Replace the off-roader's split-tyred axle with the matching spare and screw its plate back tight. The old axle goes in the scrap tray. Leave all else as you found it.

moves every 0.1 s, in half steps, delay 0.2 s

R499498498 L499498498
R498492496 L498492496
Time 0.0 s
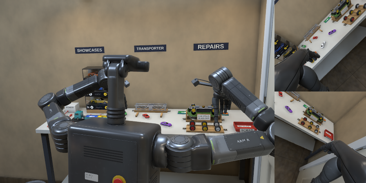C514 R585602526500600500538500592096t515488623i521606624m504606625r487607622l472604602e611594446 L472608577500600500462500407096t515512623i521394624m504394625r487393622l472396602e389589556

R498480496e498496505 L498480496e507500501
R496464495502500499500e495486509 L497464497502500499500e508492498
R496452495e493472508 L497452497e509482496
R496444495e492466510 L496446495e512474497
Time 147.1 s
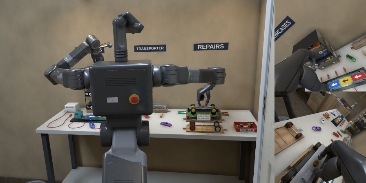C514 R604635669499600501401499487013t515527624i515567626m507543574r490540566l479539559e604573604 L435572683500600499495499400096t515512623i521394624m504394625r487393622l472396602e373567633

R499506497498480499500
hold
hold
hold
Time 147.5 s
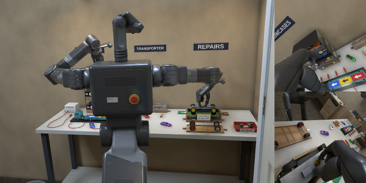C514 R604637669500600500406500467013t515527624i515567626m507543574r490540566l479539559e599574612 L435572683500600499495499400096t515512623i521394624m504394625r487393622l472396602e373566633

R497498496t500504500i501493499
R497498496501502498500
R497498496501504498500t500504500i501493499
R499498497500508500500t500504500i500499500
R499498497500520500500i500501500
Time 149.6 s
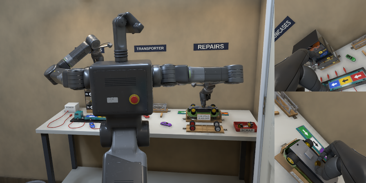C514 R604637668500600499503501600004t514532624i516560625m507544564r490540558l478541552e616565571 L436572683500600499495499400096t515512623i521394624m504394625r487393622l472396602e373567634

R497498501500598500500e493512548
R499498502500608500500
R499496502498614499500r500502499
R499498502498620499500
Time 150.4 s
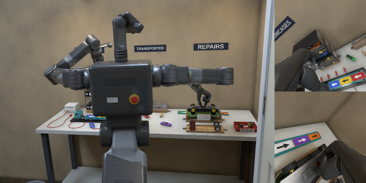C514 R604637669499600501598501520005t515532624i516559625m507545563r490543556l478542551e610572592 L435572683500600499495499400096t515512623i521394624m504394625r487393622l472396602e373566633

R496498498497614501500
R496498498497576501500t505512496
R496498498497534501500
hold
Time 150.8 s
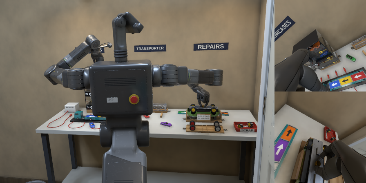C514 R604637669500600501583500444005t514532624i516559625m507545563r490543556l478542551e601577608 L435572683500600499495499400096t515512623i521394624m504394625r487393622l472396602e373566634

hold
hold
R498498499499496502500t502506498i500495498
R498496499499490502500t499500500i500499500
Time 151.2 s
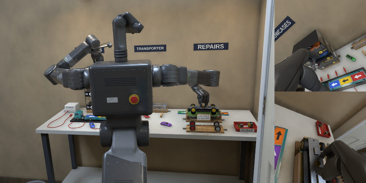C514 R604637669501600500573500432005t515532624i516560625m507545563r490543556l478542551e599578610 L435572683500600499495499400096t515512623i521394624m504394625r487393622l472396602e373566633

R498488499499478502500t500499500i500501500
R498480499499460502500t500498500i500501500e519480478
R497482496501428503500t500498500i500501500e533474458
R498490495500400500500t500497500i500502500e543472436
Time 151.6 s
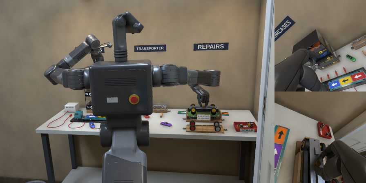C514 R604637669500600500578500437007t515531624i516562626m507545563r490543556l478542551e600577610 L435572683500600499495499400096t515512623i521394624m504394625r487393622l472396602e373567633

R498496495500384500500t500497500i500504500m500500502r500498504l501498502
R499496497500380500500m500499507l500499502
R498496499500378500500i499503500m500499509r500498507l500499504
R498498499500378500500m500498505l500499503
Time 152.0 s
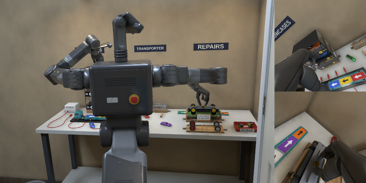C514 R604635669500600500600500504012t515528624i516565625m507544564r490542558l478541552e610571594 L435572683500600499495499400096t515512623i521394624m504394625r487393622l472396602e373567634

R499498497502378501500t500499501m499499503l501498504
R499498497502382501500m499500502r500500502l501499503
R499496497502398501500r500500502l501499504
R500496500502412501500m500501502r500500502l500500502
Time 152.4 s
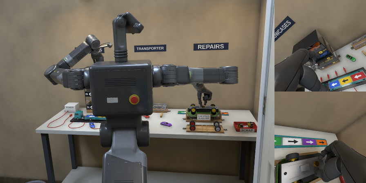C514 R604635669500600499571501570013t515527624i515567626m507542571r490541563l478540556e614568580 L435572683500600499495499400096t515512623i521394624m504394625r487393622l472396602e373567634

R500496500501422503500l500500502
R502496501502426501500
R502496501502428501500
R500498500500430500500
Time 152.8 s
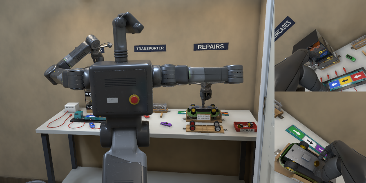C514 R603635668500600499509501600014t515526625i515567626m506543574r490541566l479539559e616565570 L435572683500600499495499400096t515512623i521394624m504394625r487393622l472396602e373567634

R497498501500428500500
R498498499500424500500e496504536
R497496501502420501500
R496494500503412499500
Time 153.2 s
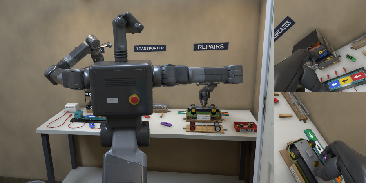C514 R604635668500600499468501595014t515526625i515567626m506543574r490541566l479539560e616566572 L436572683500600499495499400096t515512623i521394624m504394625r487393622l472396602e373567634

R496498500502398501500
R496498498500384500500
R496498498500376500500
R496498498500386500500
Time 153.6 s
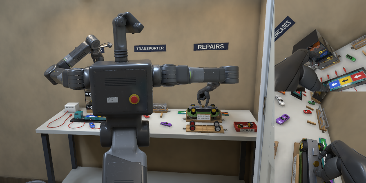C514 R604635669501600500420500561014t515526625i515567626m506543574r490541566l479539560e613568583 L435572683500600499495499400096t515512623i521394624m504394625r487393622l472396602e373566633

R496500498500416500500e454508591
R499504497499442497500
R500508496499454497500
R499510497499464497500
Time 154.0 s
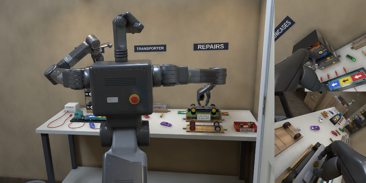C514 R604635669499600501401499487014t515526625i515567626m506543574r490541566l479539560e603573606 L435572683500600499495499400096t515512623i521394624m504394625r487393622l472396602e373567633

R498506499498480499500
hold
hold
R499498497501500498500
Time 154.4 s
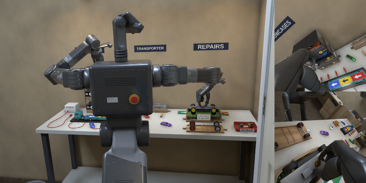C514 R604637669500600500405500467014t515526625i515567626m506543574r490541566l479539560e599574611 L435572683500600499495499400096t515512623i521394624m504394625r487393622l472396602e373566633

hold
hold
Rt500503500i500498500
R498498499500502500500t500506500i500495500
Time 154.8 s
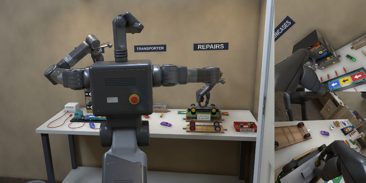C514 R604637669500600500406500467014t515527625i515567626m506543574r490541566l479539560e599574612 L435572683500600499495499400096t515512623i521394624m504394625r487393622l472396602e373566633

R498498499500504500500t500506500i500494500
R498498499500510500500t500506500i500494500
R499498497500520500500t500504499i500496499
R499498497500536500500t501508497i501492497m500500498r500500499l500500498
